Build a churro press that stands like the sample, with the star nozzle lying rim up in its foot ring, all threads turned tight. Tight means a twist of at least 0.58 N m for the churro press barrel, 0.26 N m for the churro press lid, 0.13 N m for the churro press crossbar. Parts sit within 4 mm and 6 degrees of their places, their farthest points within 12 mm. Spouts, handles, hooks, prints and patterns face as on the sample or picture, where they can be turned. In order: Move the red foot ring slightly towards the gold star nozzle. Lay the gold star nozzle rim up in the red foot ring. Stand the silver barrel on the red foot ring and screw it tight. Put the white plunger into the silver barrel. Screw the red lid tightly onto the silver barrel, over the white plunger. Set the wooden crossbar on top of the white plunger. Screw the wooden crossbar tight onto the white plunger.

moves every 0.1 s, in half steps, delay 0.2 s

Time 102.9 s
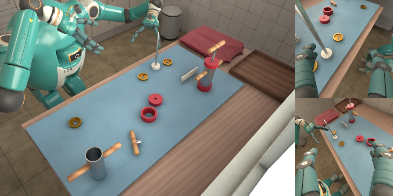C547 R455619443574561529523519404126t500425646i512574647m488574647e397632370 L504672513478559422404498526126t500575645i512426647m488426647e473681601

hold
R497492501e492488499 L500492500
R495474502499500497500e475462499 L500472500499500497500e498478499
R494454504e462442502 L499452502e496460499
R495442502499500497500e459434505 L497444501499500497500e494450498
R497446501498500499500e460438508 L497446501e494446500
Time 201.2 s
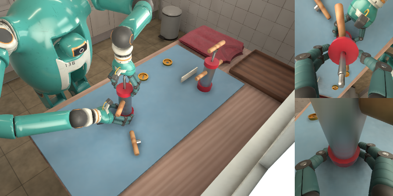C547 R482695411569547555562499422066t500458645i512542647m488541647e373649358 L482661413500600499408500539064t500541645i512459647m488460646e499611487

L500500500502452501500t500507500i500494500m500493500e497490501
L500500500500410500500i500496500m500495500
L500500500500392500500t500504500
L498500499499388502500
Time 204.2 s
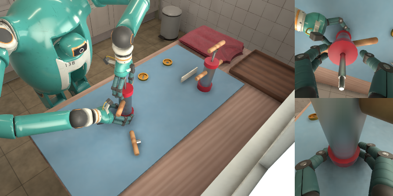C547 R482695411569547555562500422066t500458645i512542647m488541647e373649358 L483661413500600500544500590077t500548645i512454647m488454646e496597487

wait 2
Rt500518497i500483498m500484498
Rt500499500i500499500m500499500
Rt500499500i500501500m500501500
Rt500498500i500503500m500503500
Rt500498500i500504500m500504500
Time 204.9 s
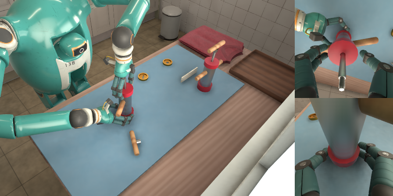C547 R482695411569547555562500422069t500456645i512542647m488541647e373649358 L483662413500600500544500590077t500548645i512454647m488454646e496597487

Rt500493500i500508500m500509500
R494496493t500489500i500509500m500513500
R485490488t500492500m500513500
R472482478t500497500m500505500 L498500499
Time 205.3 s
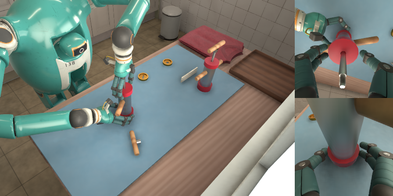C547 R482695411569547555562500422080t500451646i512548647m488547647e373649358 L483662413500600500544500590077t500548645i512454647m488454646e496597487

R461474469
R454470465m500498500
R456472465
R469480475
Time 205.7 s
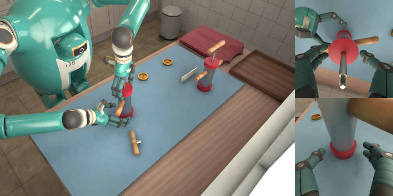C547 R475690406569547555562500422092t500446646i512553647m488555647e363645356 L482662413500600500544500590077t500548645i512454647m488454646e496597487

R481488484
R491494494
R498498499
hold
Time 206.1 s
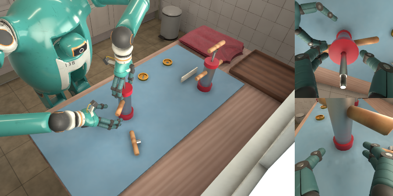C547 R469686401569547555562500422091t500446646i512553647m488554647e357643356 L482662413500600500544500590077t500548645i512454647m488454646e496597487

hold
R500500500 Lt500495500i500504500m500505500
Lt500487500i500512500m500512500
Li500512500m500512500
Lt500488500i500512500m500512500
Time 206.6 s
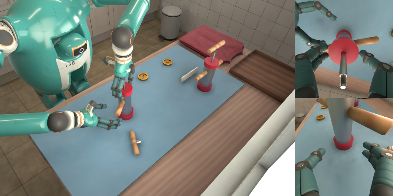C547 R469686401569547555563500422091t500446646i512553647m488554647e357643356 L482662413500600500544500590068t500543645i512458647m488458646e496597487

Lt500494500i500505500m500504500
Lt500480496i500515497m500513498
Lt500467490i500525494m500523494
Lt500464488i500528493m500527493
L500502500500502500500t500463488i500529493m500528493
L500506500500514500500t500464488
L500512500500532500500i500530493
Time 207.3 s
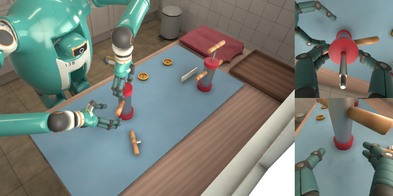C547 R469686401569547555563500422091t500446646i512553647m488554647e357643356 L482662413500600500545500589059t500538645i512461647m488463646e496597487

L500512500500562500500
L500512500503592499500
L502512501503606499500
L502512501503608499500
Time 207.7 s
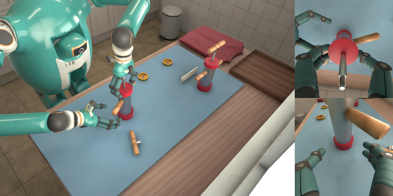C547 R469686401569547555563500422091t500446646i512553647m488554647e357643356 L482662413500600500578500562059t500538645i512461647m488463646e496599487

L502510501501608498500
L502506501501602498500
L501506503501564498500
L502506501501524498500
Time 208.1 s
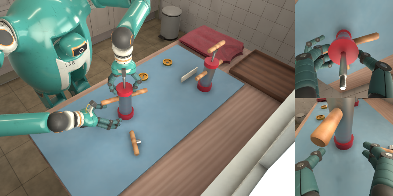C547 R469686401569547555563500422091t500446646i512553647m488554647e357643356 L482662413499600500599501489059t500538645i512461647m488463646e497602487

hold
hold
R504502501
R509506506
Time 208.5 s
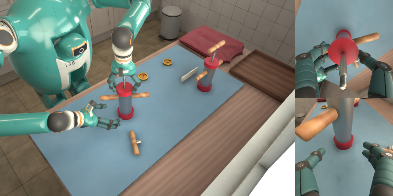C547 R469686401569547555563500422091t500446646i512553647m488554647e357643356 L482662413499600500598501479059t500538645i512461647m488463646e497602487

R515510512
R521512517
R527516519e532506500
R530520523e536508501
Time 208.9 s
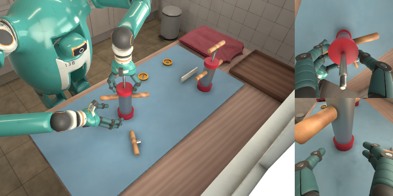C547 R472688403569547555563500422091t500446646i512553647m488554647e361645356 L482662413499600500598501479059t500538645i512461647m488463646e497602487

R530520523e538510502
R530520523
R528518522
R523514518
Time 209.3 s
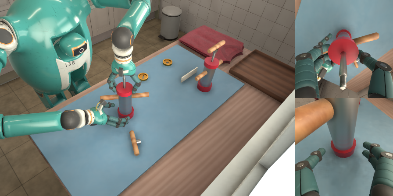C547 R478692408569547555563500422091t500446646i512553647m488554647e369647357 L482662413499600500598501479059t500538645i512461647m488463646e497602487

R516512513
R510508506
hold
R502500501
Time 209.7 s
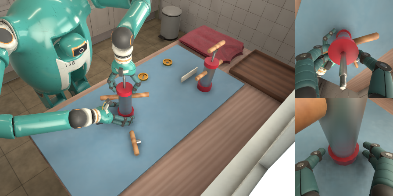C547 R482695411569547555563500422091t500446646i512553647m488554647e373649358 L482662413499600500598501479059t500538645i512461647m488463646e497602487

hold
Rm500499500
Rt500503500i500496500m500496500
Rt500511500i500489500m500488500
Rt500511500i500489500m500488500
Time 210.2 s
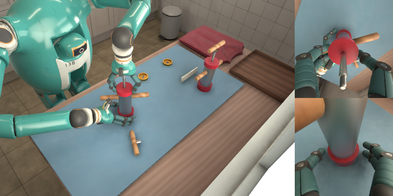C547 R482695411569547555562500422090t500446646i512553647m488553647e374649358 L482662413499600500598501479059t500538645i512461647m488463646e497602487

Rt500509500i500489500m500488500
Rt500497500i500488500m500488500
Rt500503500i500494500m500495500
Rt500518498i500486498m500487498
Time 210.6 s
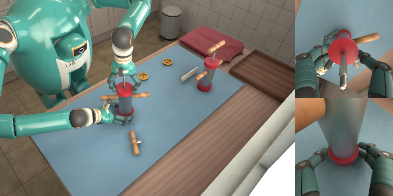C547 R482695411569547555562500422070t500454646i512542647m488541647e373649358 L482662413499600500598501479059t500538645i512461647m488463646e497602487

Rt500534493i500478495m500479496
Rt500533493i500476495m500478495 L502506501501506498500
Rt500537490i500469493m500471493 L502512501501540498500
L502516501499572497500
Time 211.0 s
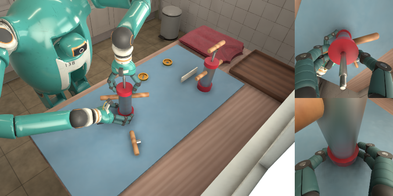C547 R482695411569547555562500422067t500456645i512540647m488540647e374649358 L482662413500600500597501477059t500538645i512461647m488463646e497602487

L502518501499556497500
hold
hold
hold
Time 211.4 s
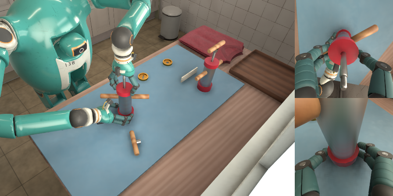C547 R482695411569547555562500422066t500456645i512540647m488539647e374649358 L482662413500600500584500446059t500538645i512461647m488463646e498603487

L504516500501530498500
L504516500501552496500
L504516500501540496500
hold
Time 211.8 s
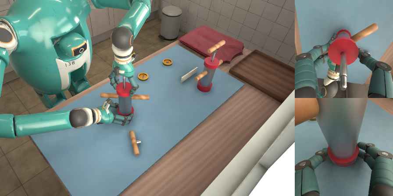C547 R482695412569547555562500421066t500456645i512540647m488539647e374649358 L482662413500600500573501432059t500538645i512461647m488463646e497604486

hold
hold
L504516500499532497500
L504516500499556497500
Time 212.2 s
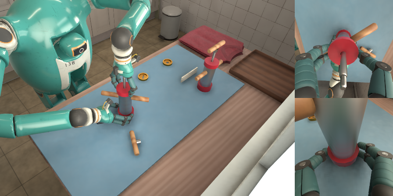C547 R482695411570547554561500421066t500456645i512540647m488539646e374648358 L482662413500600501570501428059t500537645i512461647m488463646e497604486

L504516500499544497500
hold
hold
Rt500529494i500477496m500479496 L500506500499506497500
